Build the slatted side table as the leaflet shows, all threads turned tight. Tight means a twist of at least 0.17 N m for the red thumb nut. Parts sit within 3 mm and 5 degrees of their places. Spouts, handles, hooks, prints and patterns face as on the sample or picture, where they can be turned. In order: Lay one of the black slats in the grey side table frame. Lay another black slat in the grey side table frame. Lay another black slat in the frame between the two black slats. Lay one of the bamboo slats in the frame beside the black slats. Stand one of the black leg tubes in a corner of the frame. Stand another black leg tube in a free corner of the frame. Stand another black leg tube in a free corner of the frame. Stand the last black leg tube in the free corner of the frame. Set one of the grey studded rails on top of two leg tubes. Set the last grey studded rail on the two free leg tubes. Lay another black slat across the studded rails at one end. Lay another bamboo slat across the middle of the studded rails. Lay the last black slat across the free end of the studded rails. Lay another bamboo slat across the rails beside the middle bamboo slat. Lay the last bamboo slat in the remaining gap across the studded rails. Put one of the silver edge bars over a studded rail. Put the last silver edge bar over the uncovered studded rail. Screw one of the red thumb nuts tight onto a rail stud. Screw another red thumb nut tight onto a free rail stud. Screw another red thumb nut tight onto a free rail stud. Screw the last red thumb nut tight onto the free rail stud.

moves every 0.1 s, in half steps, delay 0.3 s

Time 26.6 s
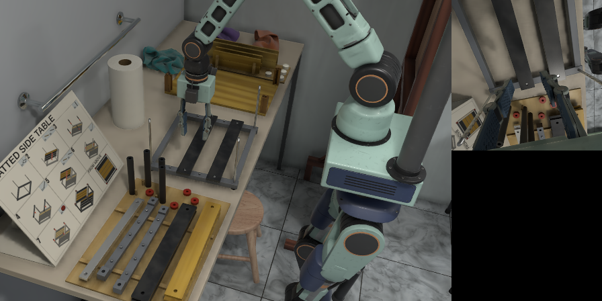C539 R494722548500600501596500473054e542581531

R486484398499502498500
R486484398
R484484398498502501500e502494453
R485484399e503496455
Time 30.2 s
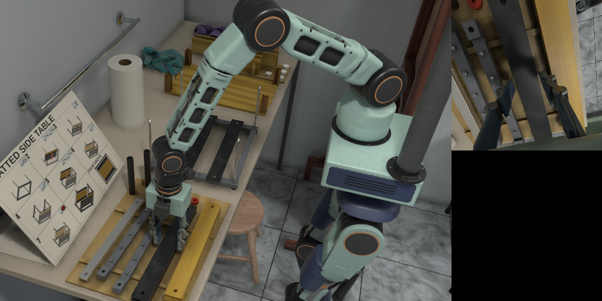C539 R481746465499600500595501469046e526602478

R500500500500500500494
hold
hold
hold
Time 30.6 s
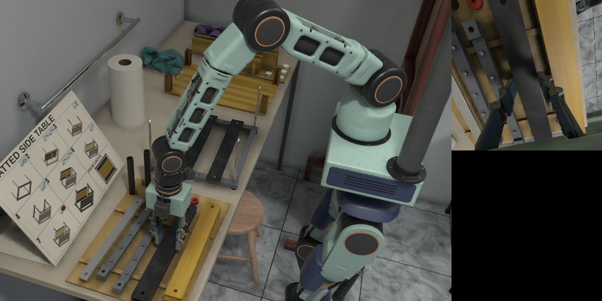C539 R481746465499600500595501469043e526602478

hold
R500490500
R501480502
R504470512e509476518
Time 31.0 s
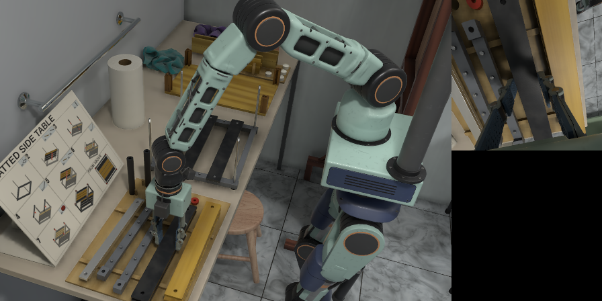C539 R481746465499600500595501469042e526602478

R507466526
R513476550
R518490572
R522496588
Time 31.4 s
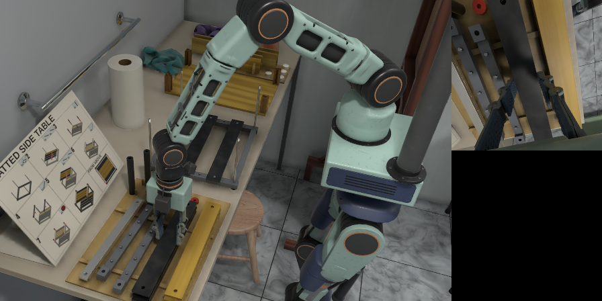C539 R481741467499600500595501469042e528598480

R521496595500498500500
R526496599
R526496599501498497500
R525496598
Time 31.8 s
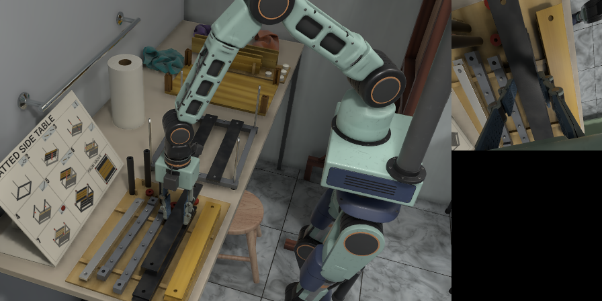C539 R486739483499600500595501469042e529592490

R524496596
R525496598e512488573
R525496598500498500500
R524496600
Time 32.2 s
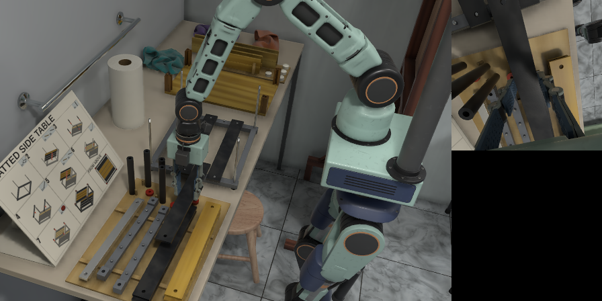C539 R491738505500600500595500470042e530589504

R525496598
R524496600
R523496599503498501500
R524496596
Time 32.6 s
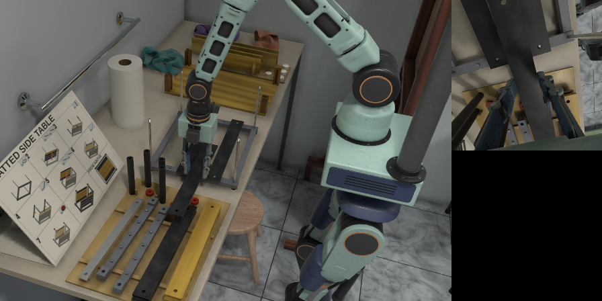C539 R497737527500600500596500471042e533587520

R525496598500498500500
R526496599
R525498598
R522502588e529512559
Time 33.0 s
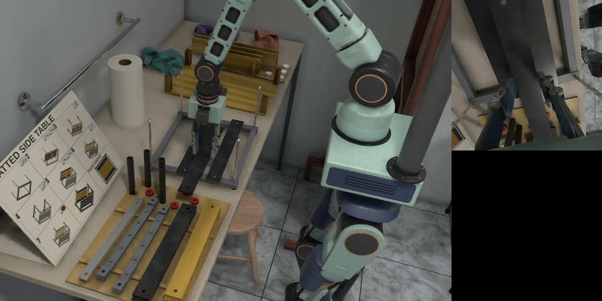C539 R503736549500600501596500472042e538586534

R519508578502498499500
R511526555
R507544530
R503540510
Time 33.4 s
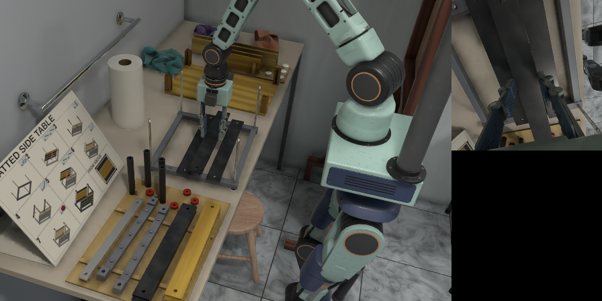C539 R508736570500600500596500473042e545588549

R501526502
R499512498501500502500
hold
hold
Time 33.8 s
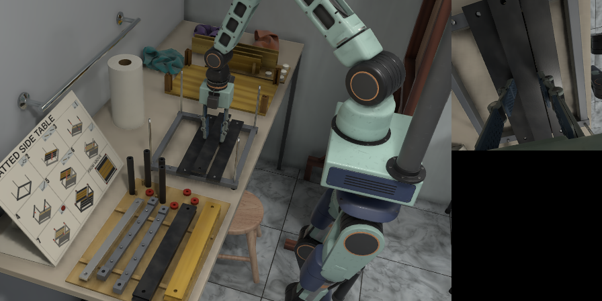C539 R510744576500600500596500474042e544595555

hold
R500504500
R501508502
R501508502
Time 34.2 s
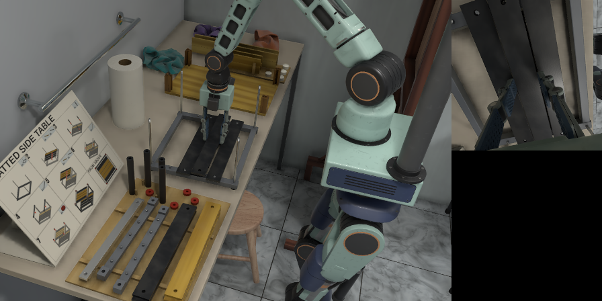C539 R510745576500600501596500474042e543596555

R500506500
R500504500
hold
hold
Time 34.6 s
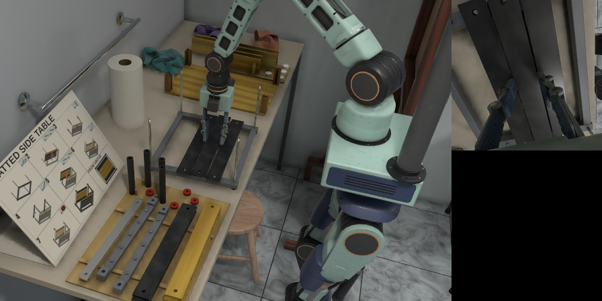C539 R510747576500600501596500474042e543597556

R500500500
R500500500500500500511
hold
hold
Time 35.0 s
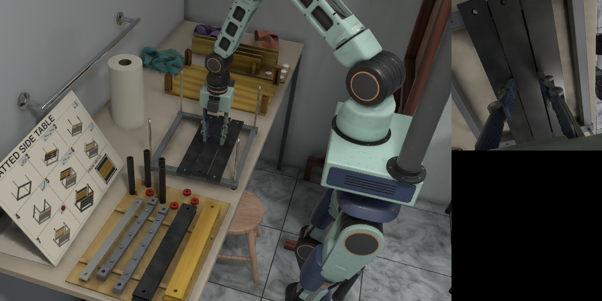C539 R510747576500600501596500474042e543597556

hold
hold
hold
R500490500500500500508
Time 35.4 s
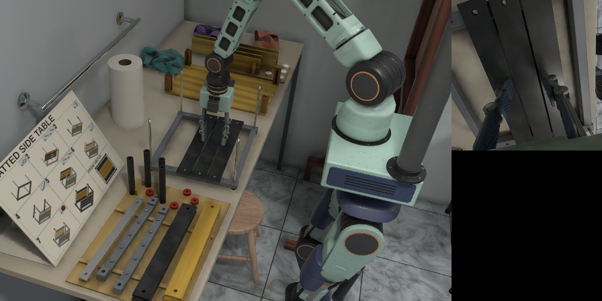C539 R510747576500600501596500474054e543597556

R500480496
R498474476
R494476451
R493480427
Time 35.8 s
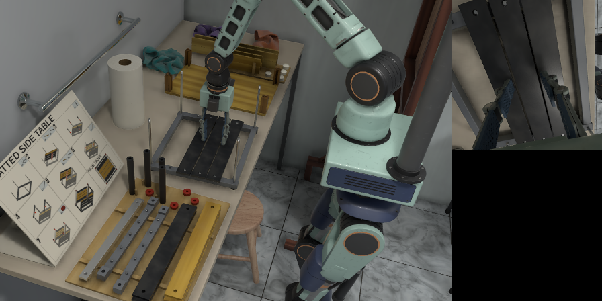C539 R510746576500600501596500474057e543597556

R492486409
R491488398
R490488396499502498500
R492488396
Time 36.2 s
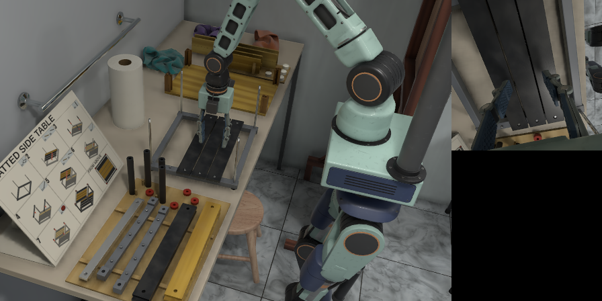C539 R509741563500600501596501474062e542591548

R492488396
R490490396
R489490395e492488434
R490488396
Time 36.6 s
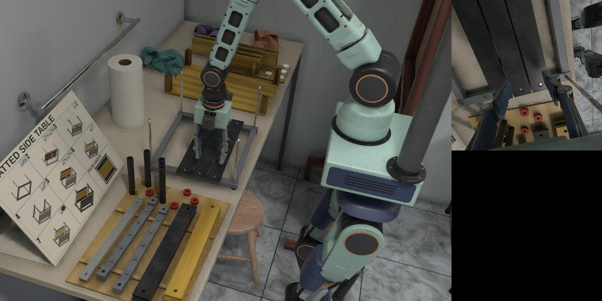C539 R506738540500600501596500473062e537586532

R493488397498502501500
R492488396
R490488396
R490488396
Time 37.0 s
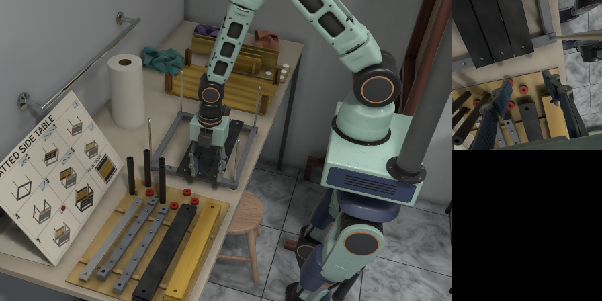C539 R504735517500600501596500473062e535583516

R489488395
R490488396500500500500
R491488398
R492490409
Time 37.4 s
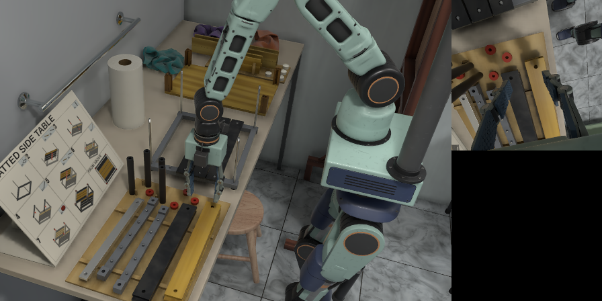C539 R502733494499600500596501472062e536582499

R492494422e507506462
R494510446
R497526470
R500530487
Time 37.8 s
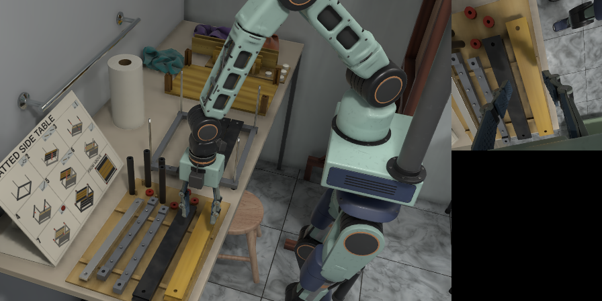C539 R500730472499600501596501472062e539582484

R501524497
R500514500
hold
hold
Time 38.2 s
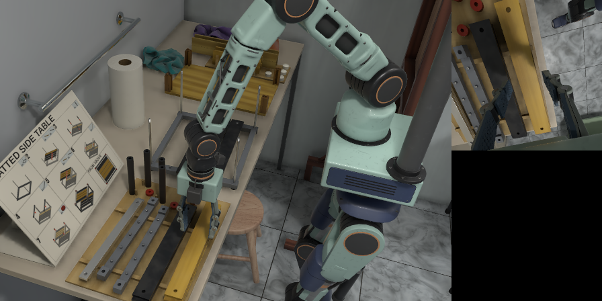C539 R499735466499600501596501472062e537586479

R498498501500502500500
hold
R500500500
R500508500
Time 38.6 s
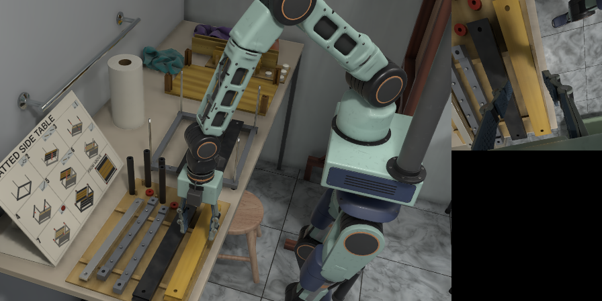C539 R499737466499600500596501472062e536587479

R500516500
R499528498
R500534500
R500528500
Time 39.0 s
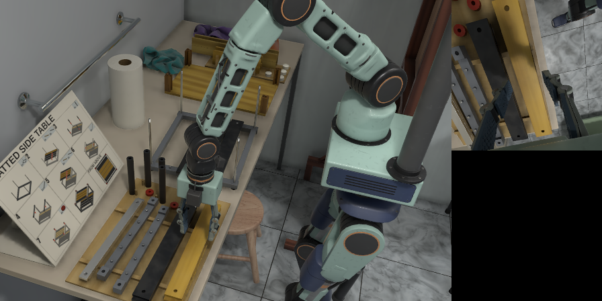C539 R499738466499600500596501471062e536588479

R500518500
R500508500
hold
hold
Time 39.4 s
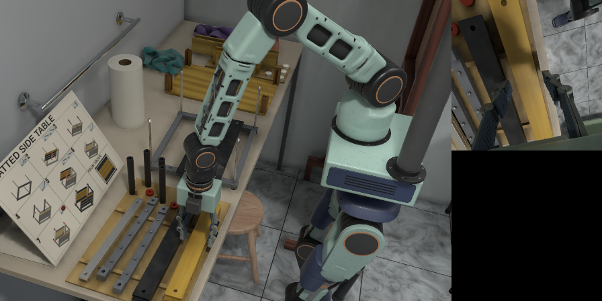C539 R499744466500600500596501471062e533592477

R500500500500500500477
hold
hold
hold
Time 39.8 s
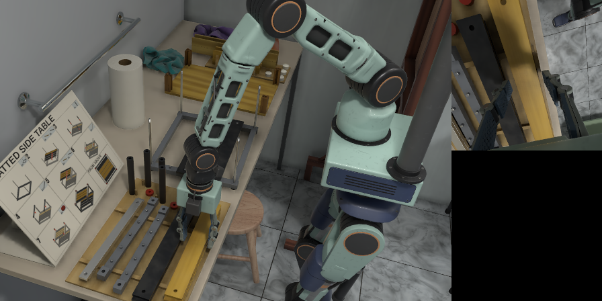C539 R499744466499600500596501471062e532593477

hold
hold
R500500500500500500493
R500500500500500500504
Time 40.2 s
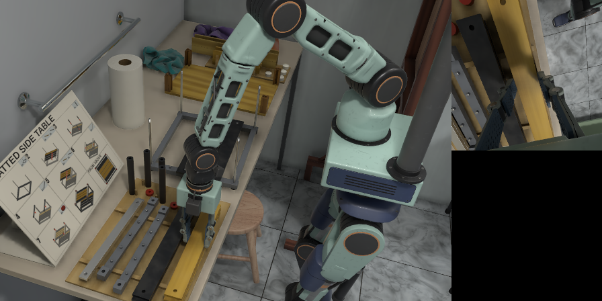C539 R499744466499600500596501471043e532593477

hold
hold
hold
hold
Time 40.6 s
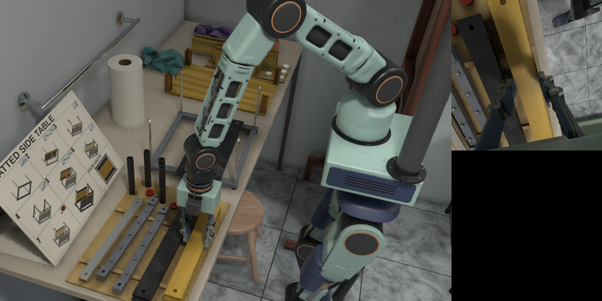C539 R499744466499600500596501471043e532593477

R500492500
R500478500
R501458502
R499438507
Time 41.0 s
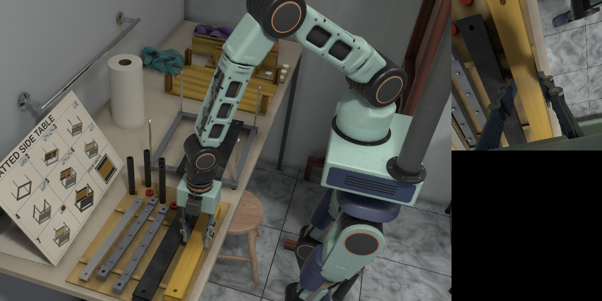C539 R499744466500600500596501471043e532593477

R498424522
R496418539
R495428562
R491444580
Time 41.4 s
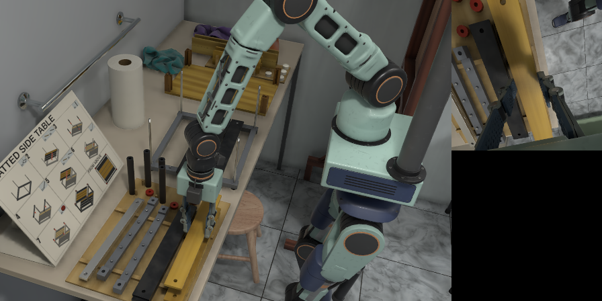C539 R499733467499600500596501471043e537587479

R489466590e510478565
R488482597500498500500e500488564
R488492601500498500500e497494558
R489494599e497500554
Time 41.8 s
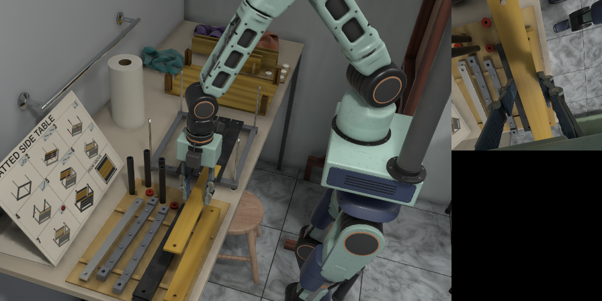C539 R497719482499600500596501471043e545576490

R488494600
R488494601
R488496601
R488496601
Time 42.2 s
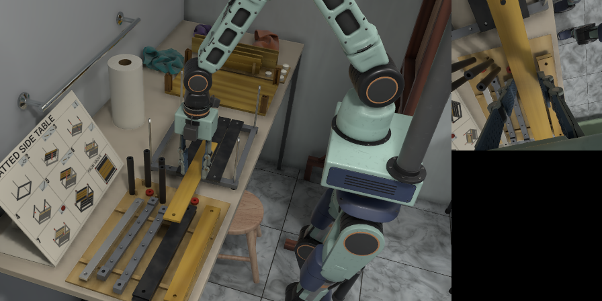C539 R495717504500600500596500472043e545574503

R488494601
R488494600500498500500
R488494601
R488496600
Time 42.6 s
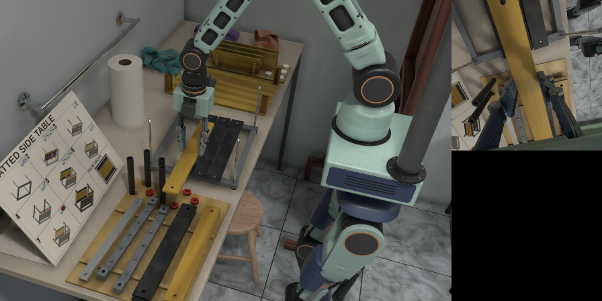C539 R493716527500600500596500472043e545575515

R488496601
R488498601
R489508599e495528555
R488522597e490536558
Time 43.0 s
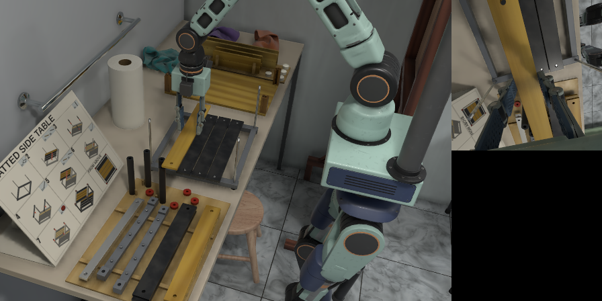C539 R490715549500600499596500473043e544578526

R490542587e482548555
R491562573503498501500
R493580554
R496590534
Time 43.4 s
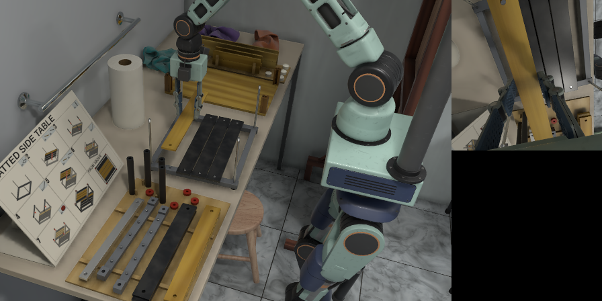C539 R488718571500600499596499473043e543584539

R497582515
R500568504
R500546500
R501530497
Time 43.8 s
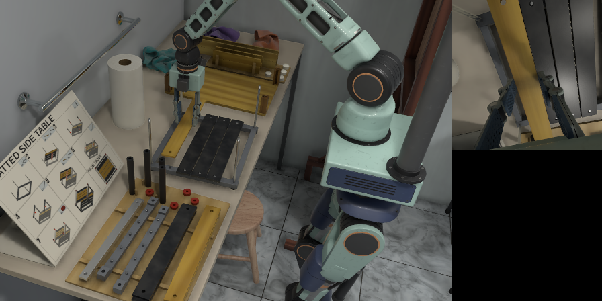C539 R487736582501600500596499474043e536598548

R499512498
hold
hold
hold
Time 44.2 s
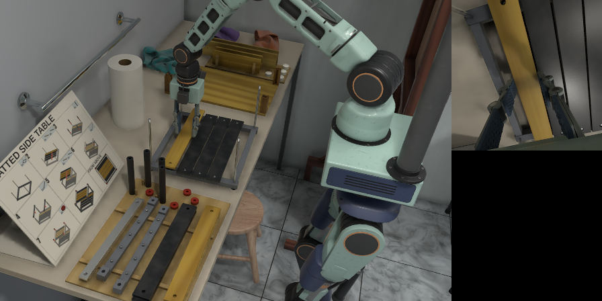C539 R487745582500600501597500474043e533606551

R500504500
R500508500
R501508502
R501506502
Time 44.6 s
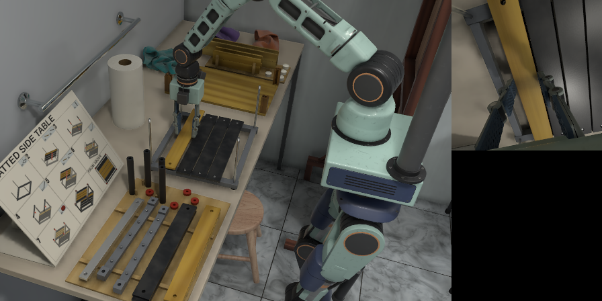C539 R487745582500600501597500474043e533606551

R500504500498502501500
hold
R500500500500500500500
hold
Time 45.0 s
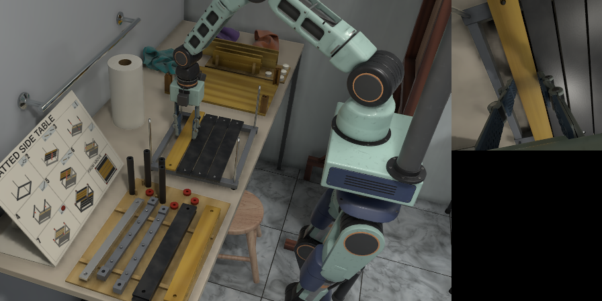C539 R487747582500600501596500474043e532607551

R499500498500500500511
hold
R500500500
hold
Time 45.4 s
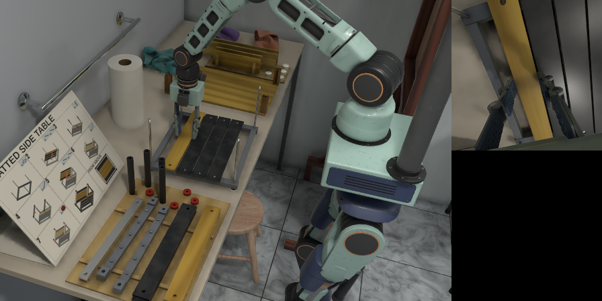C539 R487747582500600500596500473043e532608551

hold
hold
R500490500
R500476500
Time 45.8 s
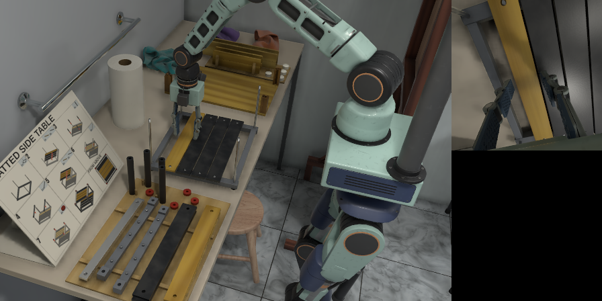C539 R487747582500600500596500473054e532608551

R499454498
R497434495
R494414485500498500500
R489404476
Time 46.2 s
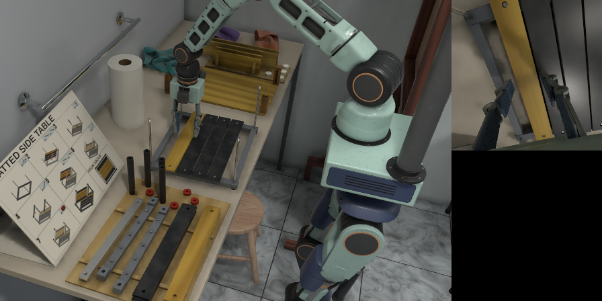C539 R487743582500600500596500473054e533606551

R484406461499496498500e524444464
R476414447499494498500e520450462
R470428435499494498500
R464438424500494500500
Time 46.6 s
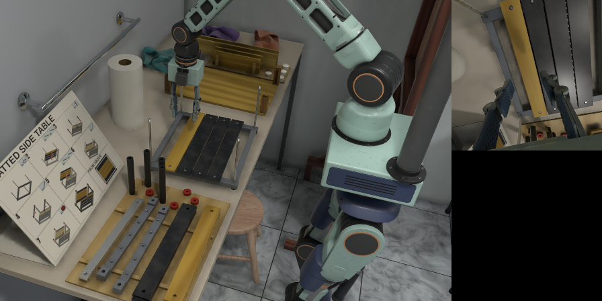C539 R485724578499600501597501474054e538593545

R462448416500494500500
R459456411499492498500
R457462412499492498500
R458466409500492500500
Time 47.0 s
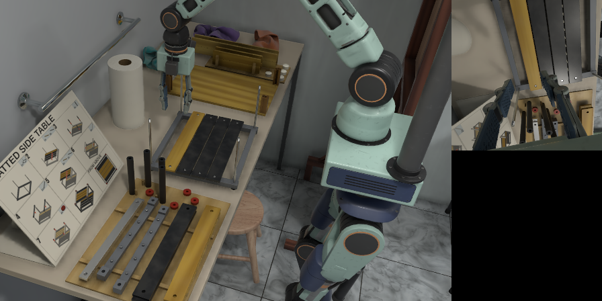C539 R478708563499600501598501479054e541584535

R458470409500492500500
R459480411500494500500
R464512424498494501500
R472544440498494501500
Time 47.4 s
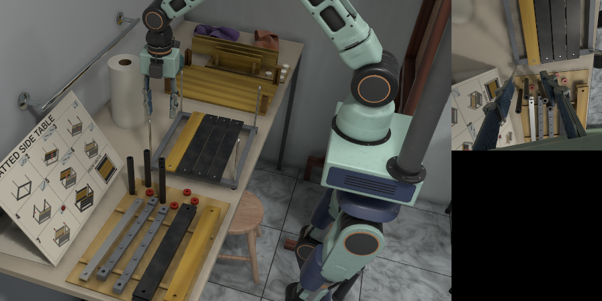C539 R469700543500600501599500485054e540581525

R483564464
R492568484e472534503
R499552498e481526510
R501530502
